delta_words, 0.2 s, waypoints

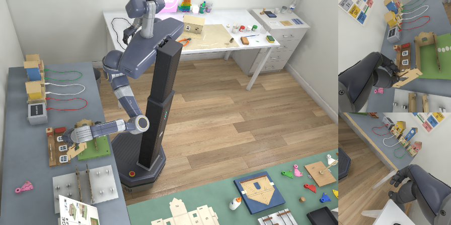R -123 1209 1776, -4 100 -5, -80 -6 -60, 17, tips 15 31 124, 24 63 126, 6 63 125, -10 40 66, -21 40 59. L -296 1172 762, 0 100 -1, 75 0 -66, 0, tips 15 -40 124, 24 -54 125, 6 -54 125, -10 -43 56, -22 -42 51. Base. Camera 2147, 13 74 66, 99 -17 0

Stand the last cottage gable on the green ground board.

R open 1t500500500i500500500m500500500r500500500l499500500 L right 10 up 4 away 28 cw 10t501490497i499504499m500504498r500500500l500500500 B500500500
